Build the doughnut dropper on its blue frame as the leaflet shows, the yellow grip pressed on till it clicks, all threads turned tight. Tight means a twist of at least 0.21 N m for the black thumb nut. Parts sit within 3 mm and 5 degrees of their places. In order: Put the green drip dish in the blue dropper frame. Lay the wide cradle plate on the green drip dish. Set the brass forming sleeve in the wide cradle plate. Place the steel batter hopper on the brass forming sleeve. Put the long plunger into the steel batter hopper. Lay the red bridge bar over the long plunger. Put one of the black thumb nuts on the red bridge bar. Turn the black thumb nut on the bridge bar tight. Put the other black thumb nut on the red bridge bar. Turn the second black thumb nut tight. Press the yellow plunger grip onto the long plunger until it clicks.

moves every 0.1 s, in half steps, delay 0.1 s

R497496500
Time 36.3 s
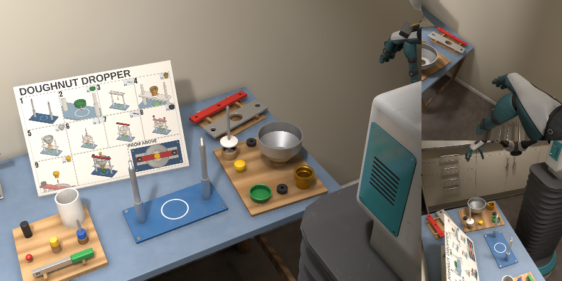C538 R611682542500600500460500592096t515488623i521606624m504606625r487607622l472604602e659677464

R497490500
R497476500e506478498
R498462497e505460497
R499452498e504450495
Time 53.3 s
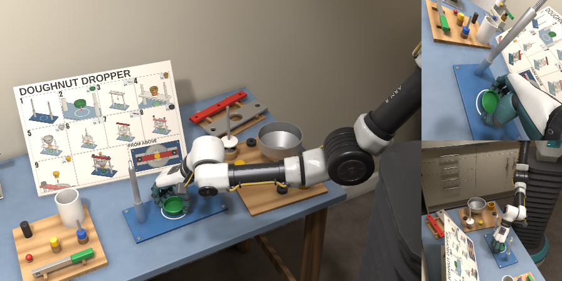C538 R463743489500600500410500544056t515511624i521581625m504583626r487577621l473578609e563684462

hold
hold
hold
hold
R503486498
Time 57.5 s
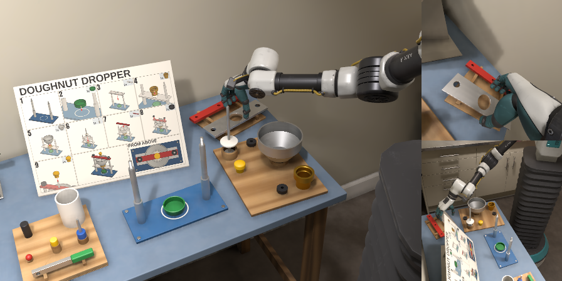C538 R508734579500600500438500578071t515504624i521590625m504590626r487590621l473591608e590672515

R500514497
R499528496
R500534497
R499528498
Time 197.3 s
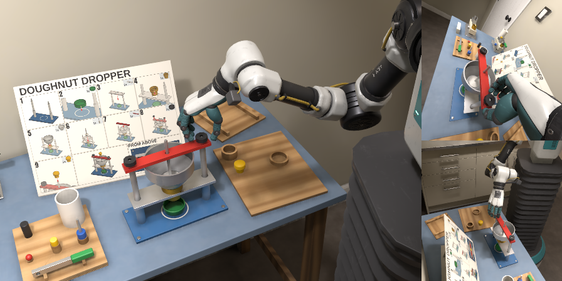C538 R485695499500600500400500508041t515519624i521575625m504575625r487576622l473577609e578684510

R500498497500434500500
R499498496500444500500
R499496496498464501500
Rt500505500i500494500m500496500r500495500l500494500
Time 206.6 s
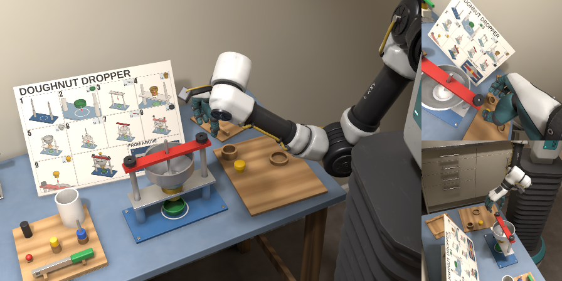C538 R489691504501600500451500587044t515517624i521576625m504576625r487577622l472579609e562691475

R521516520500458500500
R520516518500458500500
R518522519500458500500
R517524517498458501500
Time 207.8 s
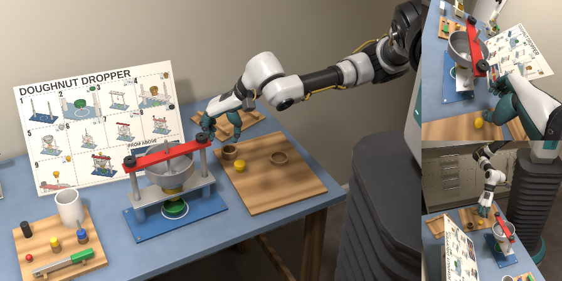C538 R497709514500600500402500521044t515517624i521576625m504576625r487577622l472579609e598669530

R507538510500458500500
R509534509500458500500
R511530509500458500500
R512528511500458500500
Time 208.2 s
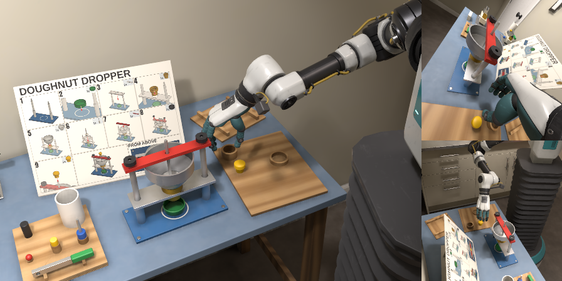C538 R499717516501600500400501494044t515517624i521576625m504576625r487577622l472579609e600657539

R512524511501458502500
R514522510500458500500
R515518507500458500500
R516516509500458500500
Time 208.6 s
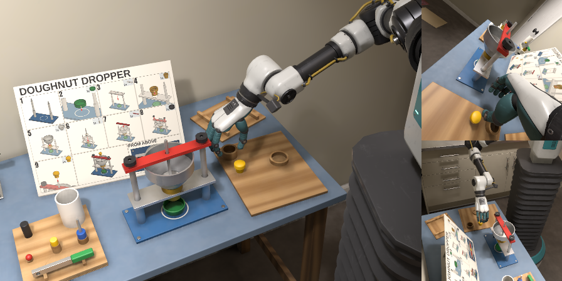C538 R502723519500600500407500463044t515517624i521576625m504576625r487577622l472579609e597646545

R516514509500458500500
R519512509500458500500
R517512507500458500500
R517512507500458500500
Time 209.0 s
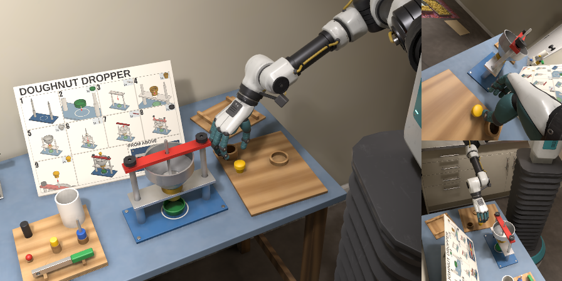C538 R505725521500600500418500442044t515517624i521576625m504576625r487577622l472579609e594641547

R516512506500460500500
R515510504500466500500
R512510504500472500500
R508508501500478500500
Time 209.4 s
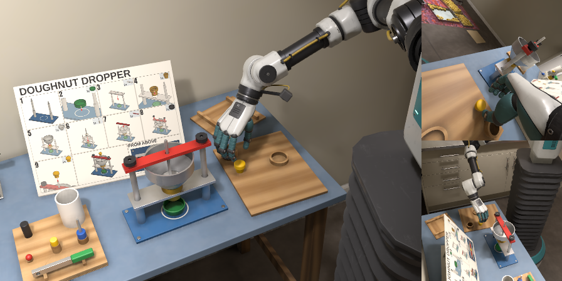C538 R507728523500600500435500424044t515517624i521576625m504576625r487577622l472579609e592641547

R504510499500486500500
R503508498
R500506497
R500502497
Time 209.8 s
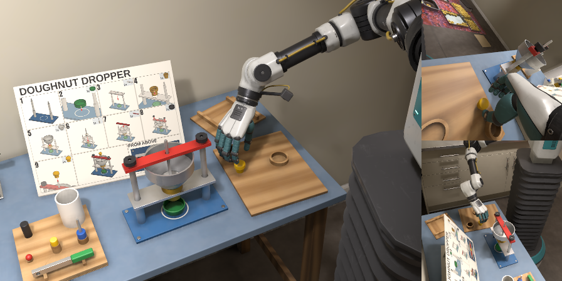C538 R508730523500600500441500419044t515517624i521576625m504576625r487577622l472579609e592646545

R499500498
hold
hold
hold
R500506500
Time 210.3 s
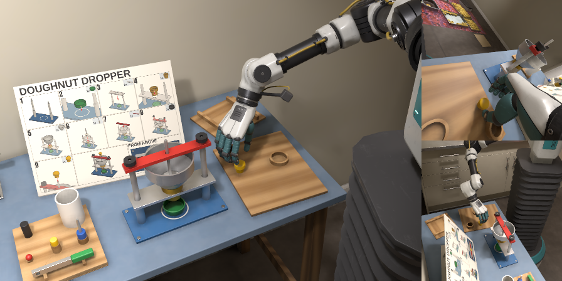C538 R508731523500600500441500419044t515517624i521576625m504576625r487577622l472579609e592647545

R500518500
R500532500
R499538498
R500534497
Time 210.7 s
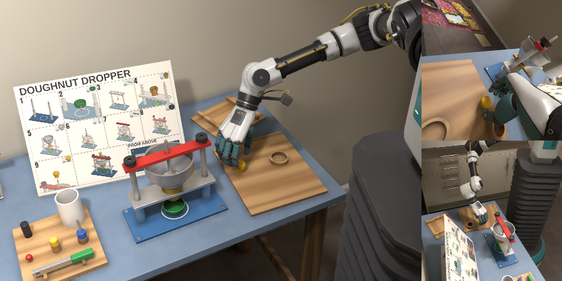C538 R508736523500600500441500419044t515517624i521576625m504576625r487577622l472579609e593655541

R500522497
hold
R499502498
hold
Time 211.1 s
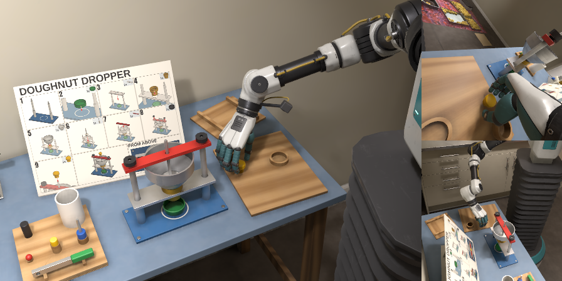C538 R508739523500600500441500419044t515517624i521576625m504576625r487577622l472579609e593659538

Rt500505500i500495500m500495500r500495500l500494500
hold
Rt500505500i500495500m500495500r500495500l500494500
Rt500504500i500495500m500495500r500495500l500494500
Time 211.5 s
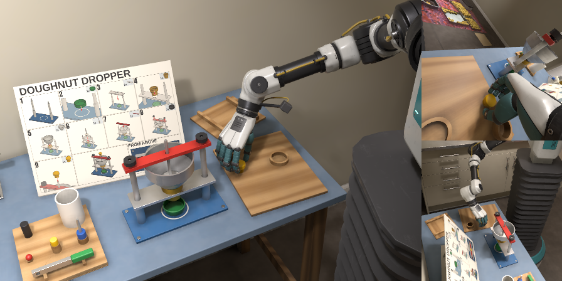C538 R508740523500600500441500419036t515521624i521572625m504572625r487572622l472574609e593659538

Rt500504500i500495500m500495500r500495500l500495500
Rt500504500i500495500m500495500r500495500l500495500
Rt500504500i500495500m500495500r500495500l500495500
Rt500499500i500495500m500495500r500495500l500495500
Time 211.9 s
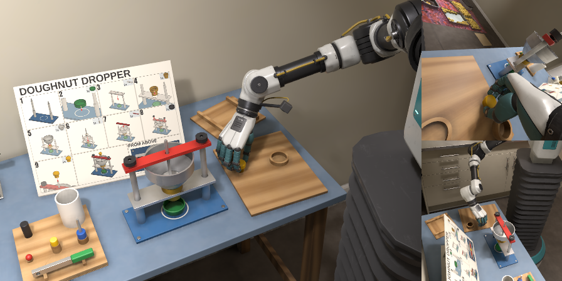C538 R508740523500600500441500419027t515525624i521566626m504566625r487566622l472568609e593659538

Rt501506499i500497499m500499499r500495500
Rt502518495i499493497m500498498
Rt503529491i499489496m500496498
Rt502524492m500494498
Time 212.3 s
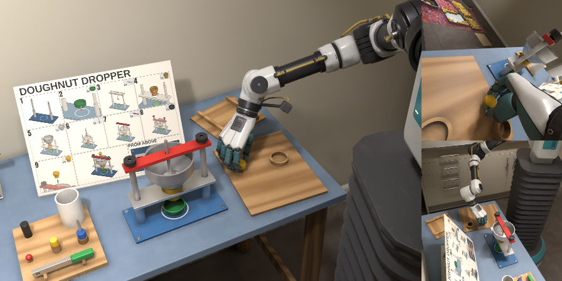C538 R508740523500600500441500419024t515527624i521565625m504566625r487561622l472563609e593659538

R500492497t501516495i499489497
R500486497
R499478498
R499470498
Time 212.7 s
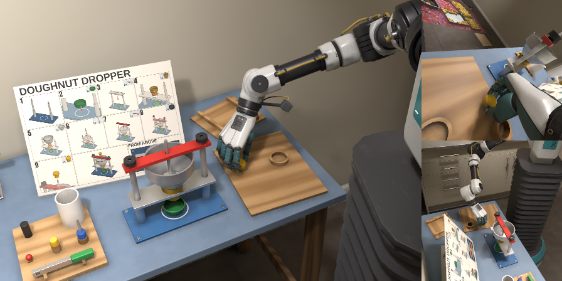C538 R508738523500600500441500419023t516528624i521566625m503566625r487561622l472563609e593658539

R499468498
R500474497
R499484498
R500492497t500516496
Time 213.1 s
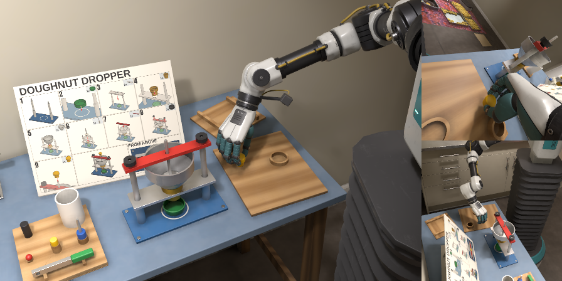C538 R508734523500600500441500419023t516528624i521566625m503566625r487561622l472563609e593652542

hold
hold
hold
R499486498
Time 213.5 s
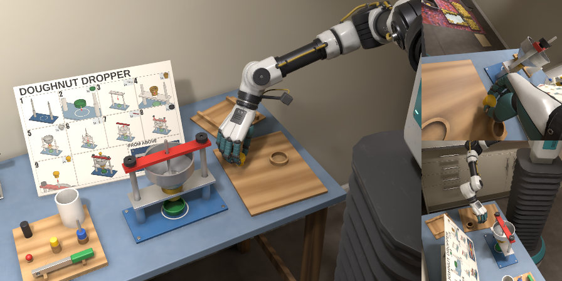C538 R508733523500600500441500419023t515528624i521566625m503566625r487561622l472563609e593651543

R499472498
R491450497
R479434495500502500500
R454422490500504500500
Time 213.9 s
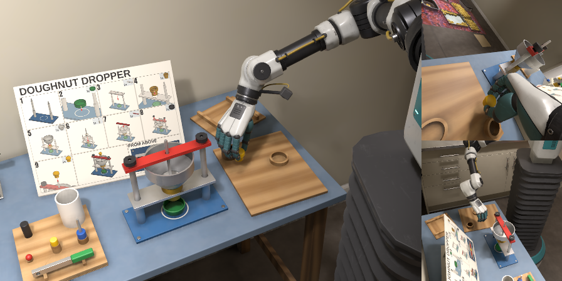C538 R507728523500600500441500419023t515528624i521566625m503566625r487561622l472563609e592645546

R435418487500506500500t499516495i500489497
R419418481500508500500
R416418478500508500500
R416418471500506500500
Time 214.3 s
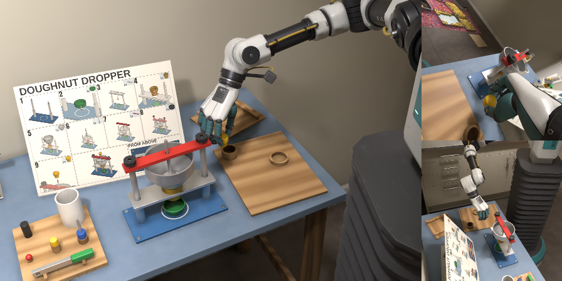C538 R495713521500600500438500422023t514528624i521565625m503566625r487561622l472563609e586642547

R420414466500504500500
R427416458
R431414453
R437418441500502500500
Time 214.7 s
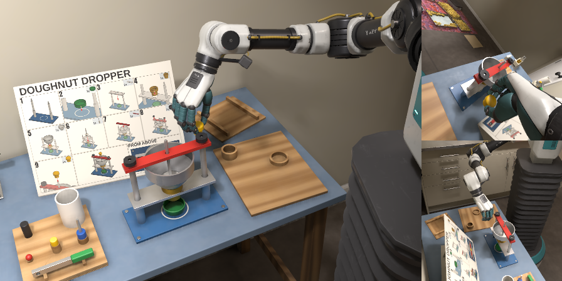C538 R479695513500600500436500423023t513528624i521565625m503566625r487561622l472563609e571659535

R442420431500506500500t502517495m501493497
R451428422501508502500
R458438419501510502500
R467448425501510502500
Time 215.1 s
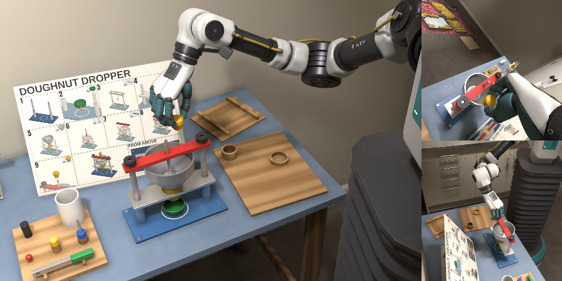C538 R470684502500600500433500426023t514527624i521565625m504566625r487561622l472563609e559666524

R475458437500510500500
R484472453500508500500
R489484466
R495502482
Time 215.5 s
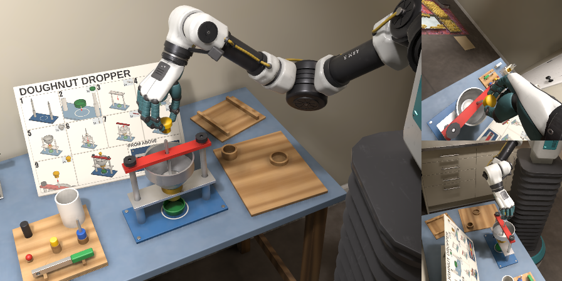C538 R465677490499600500428499430023t514527624i521565625m504566625r487561622l472563609e547671509

R499516491
R502522496
R503518498
R503510498
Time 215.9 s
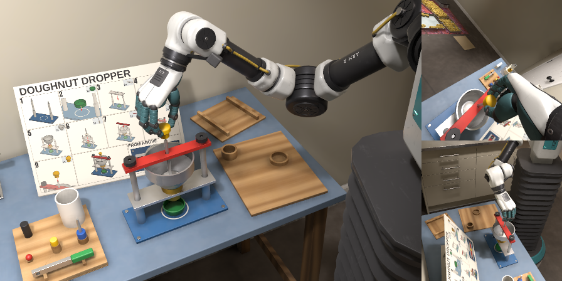C538 R465680489499600500429500430023t514527624i521565625m504566625r487561622l472563609e548673507

hold
hold
Rt503517495
hold
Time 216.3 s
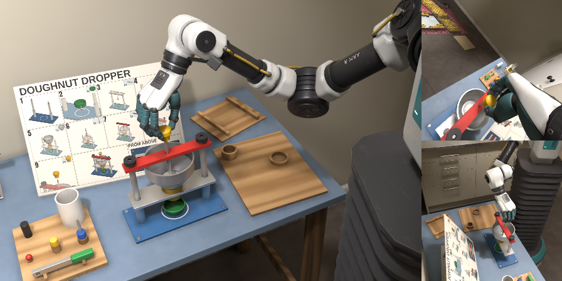C538 R465681489499600500429499430023t514527624i521565625m504566625r487561622l472563609e548673507

hold
hold
hold
R503496498
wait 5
R502498499499502498500
R500502500
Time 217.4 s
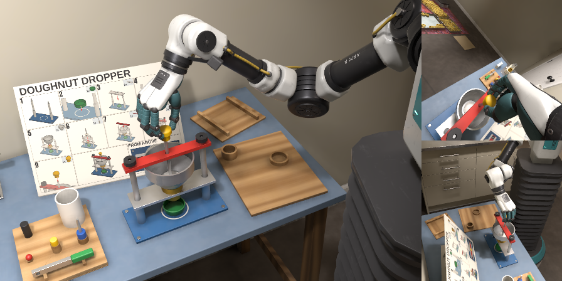C538 R465681489499600500429499430023t515527624i521565625m504566625r487561622l472563609e549673507

R500504500499500498500
R502506499
R500506497
R502508496
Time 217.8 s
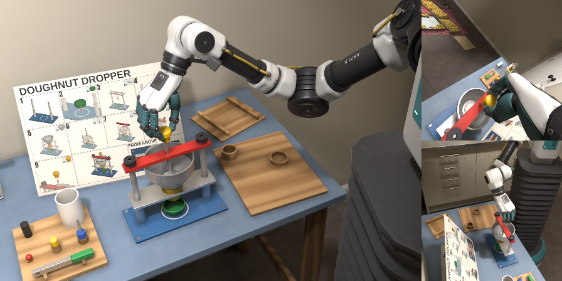C538 R465682490500600499428500430023t515527624i521565625m504566625r487561622l472563609e549673507

R502508496
R503508498
R502504499
hold
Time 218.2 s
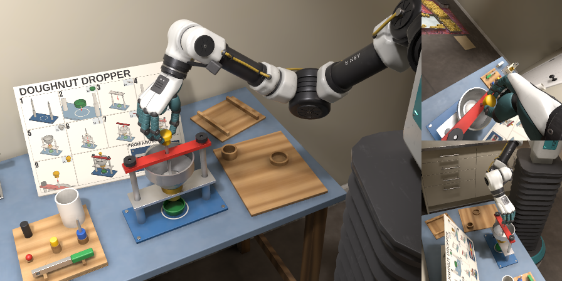C538 R465685489501600499428500430023t515527624i521565625m504566625r487561622l472563609e549674507

hold
hold
R503502498t501520494i499488496
R502506499
R502512499t501522493i499486496m501491498r500498500l500497500
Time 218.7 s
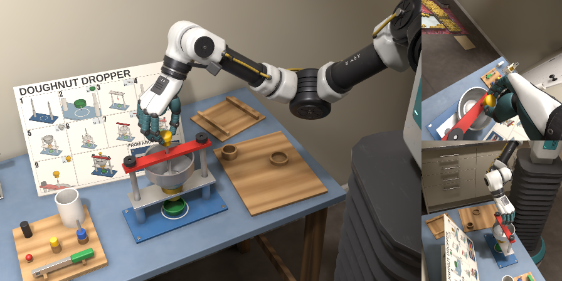C538 R465685490500600499428499430023t515527624i521565625m504566625r487561622l472563609e550674507

R502516499t502526491i499484495m501490497
R502522499t502529489i499482494
R502528499t503532487i499481493m501489496
R502532499t504532487i499481494
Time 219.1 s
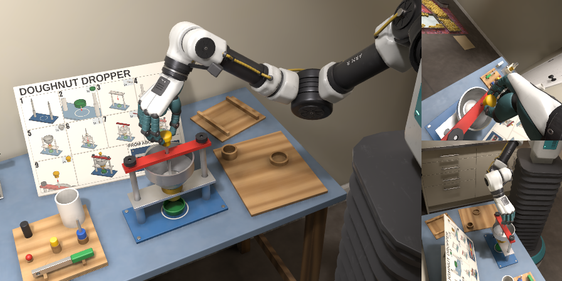C538 R465685490499600499428499430022t515528624i521565625m504566625r487559622l472561609e550674506

R502536499m500489497
hold
hold
hold
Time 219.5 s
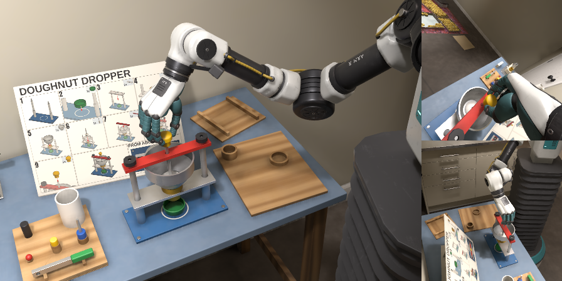C538 R465686489498600499428498430022t515528623i521565625m503566625r487559622l472560609e550675506

R500524500
R500512500
R500500500
R500488497
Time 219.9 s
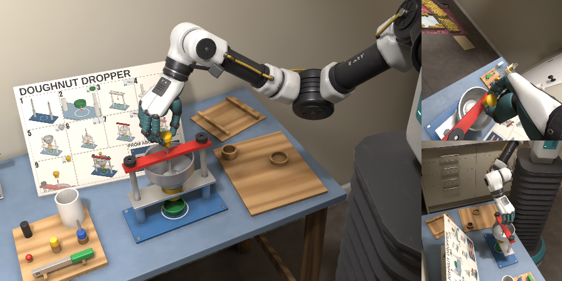C538 R465686490499600499428498430022t515528623i521565625m503566625r487559622l472560609e550675507

R502482499
R503476498
R503480498t502525492i500484495m501491497
Rt502522493i500486496
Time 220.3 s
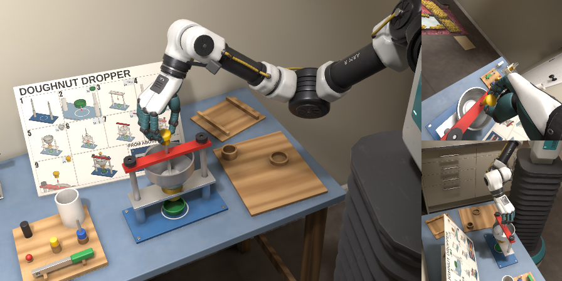C538 R464684490500600499428500430022t515529624i521565626m503566626r487559622l472560609e549674507

hold
hold
R502502499
R503508498
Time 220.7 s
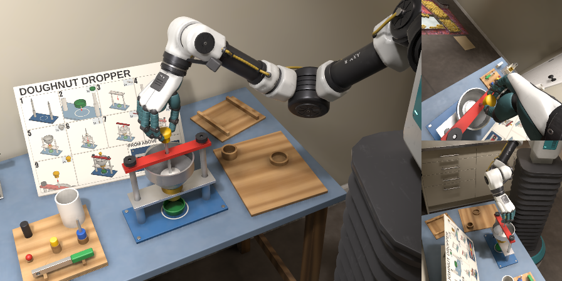C538 R464683490500600499428499430022t515528624i522565626m503566626r487559622l472560609e549673507

R503512498
R502510496t501518495i499490497m501494498
Rt500506499i500496499m500498499
Rt500499500i500501500m500501500r500501500l500501500
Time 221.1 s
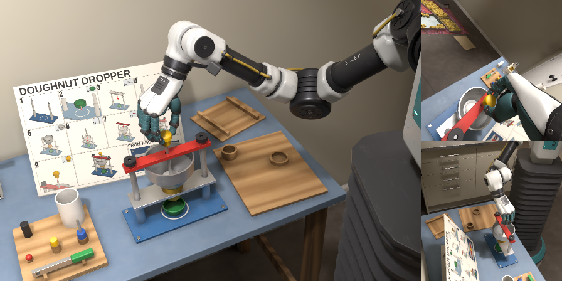C538 R464685490500600499428499430023t515528624i522565626m504566626r487559622l472560609e550674507

R503498498t500497500i500503500m500503500r500504500l500504500
Rt500496500i500505500m500505500r500506500l500506500
Rt500490499i500512499m500511499r500513500l500515501
Rt500492500i499509500m500508500r500513500l500514500
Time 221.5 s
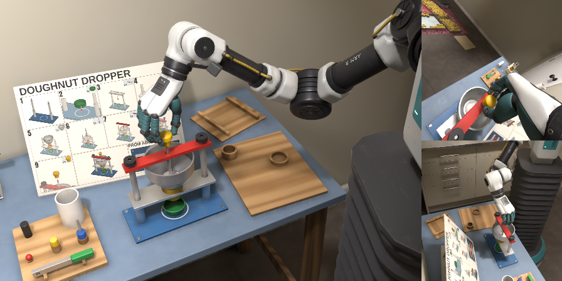C538 R465685490500600499428500430031t515523624i522569626m503570626r487564622l472565609e550674507

Rt500495500i499505500r500511500l501511500
hold
Rm500499500
R502494499t500501500
R502484499
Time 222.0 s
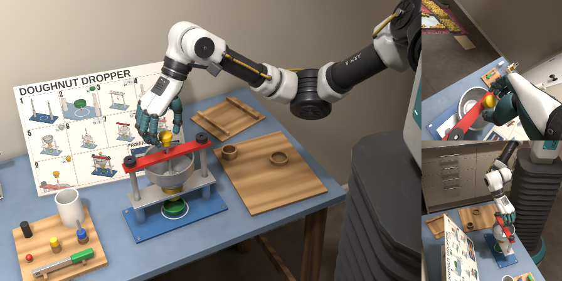C538 R465685490500600499428500430045t515517624i521577626m503577626r487577622l473579609e550674507

R502468499
R500446497
R502430496
R513428491
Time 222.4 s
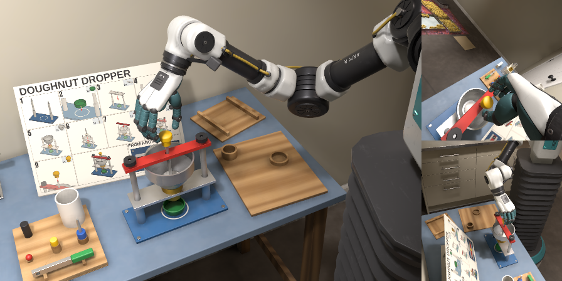C538 R465681490500600499428500430044t515517624i521577626m504576626r487577622l473579609e548673507

R529438482
R555460467
R576480452
R592494443
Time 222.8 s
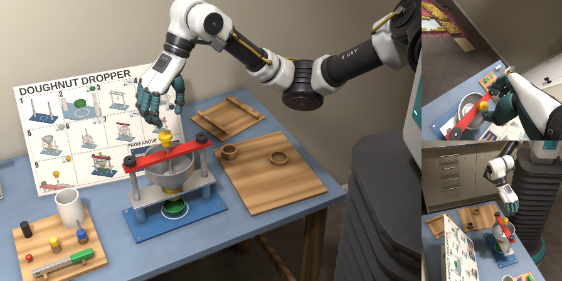C538 R469670487500600499428500430044t515517624i521577626m504576626r487577622l473579609e547670510

R594496442
R584496449
R567498456
R544498469499500498500
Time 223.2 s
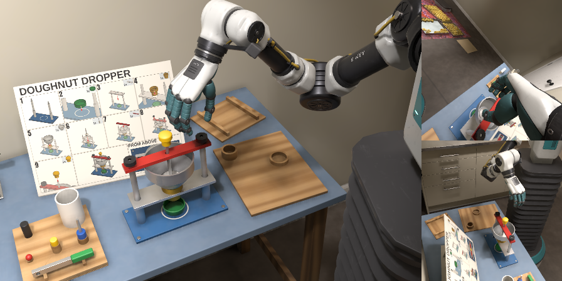C538 R486669477500600499428499430044t515517624i521577626m504576626r487577622l473579609e557674514

R528498478
R514498488
hold
hold
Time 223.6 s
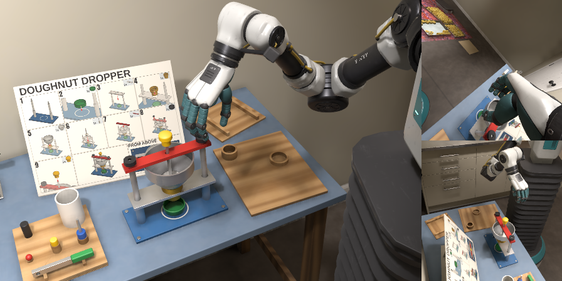C538 R493669473500600499428500430044t515517624i521577626m504576626r487577622l473579609e561676514

hold
hold
hold
R498498497
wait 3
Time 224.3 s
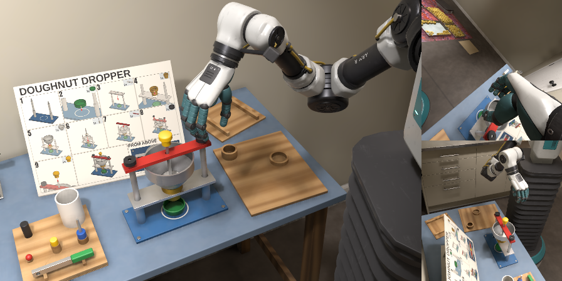C538 R492669473501600499428500430044t515517624i521577626m504576626r487577622l473579609e561676514

hold
hold
hold
hold
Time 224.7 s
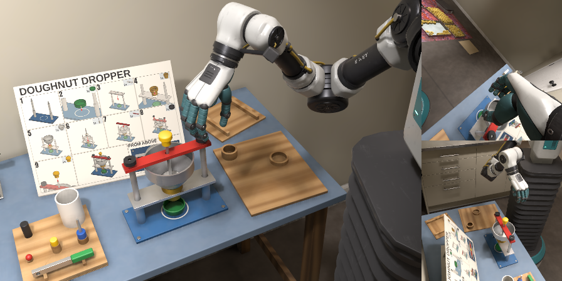C538 R492669473501600499428500430044t515517624i521577626m504576626r487577622l473579609e561676514

hold
hold
hold
hold
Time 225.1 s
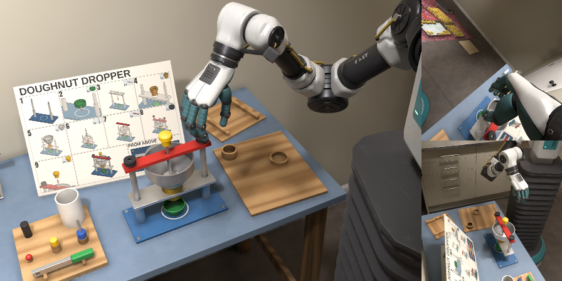C538 R492669473501600499428500430044t515517624i521577626m504576626r487577622l473579609e561676514

done
